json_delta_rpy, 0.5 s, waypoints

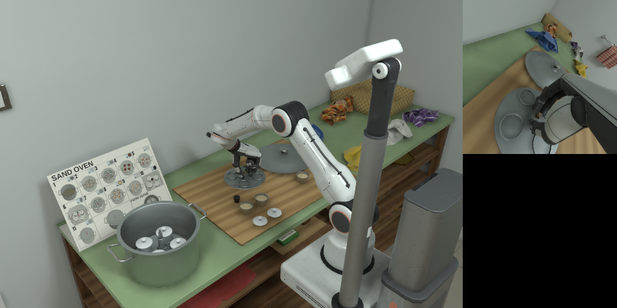R 723 -138 35, -1 0 -100, 0 -100 0, 21, tips 22 46 176, 34 88 178, 8 88 177, -14 57 87, -30 56 78. Base. Camera -504 925 1110, 67 -54 -51, -64 -77 -2

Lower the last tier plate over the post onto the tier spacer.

{"arm": {"position": {"x": 1.2, "y": 0.1, "z": 20.9}, "rotation": {"roll": 0.2, "pitch": -0.6, "yaw": 0.4}, "grip": 0.04, "thumb": {"thumb_x": 1.7, "thumb_y": 16.1, "thumb_z": -5.1}, "index": {"index_x": -1.4, "index_y": -9.2, "index_z": -2.6}, "middle": {"middle_x": -0.3, "middle_y": -8.0, "middle_z": -3.2}, "ring": {"ring_x": -0.9, "ring_y": 1.7, "ring_z": -6.4}, "little": {"little_x": -0.5, "little_y": 1.9, "little_z": -5.0}}, "base": {"forward": -0.2, "left": 0.0, "turn_left": 0.0}}
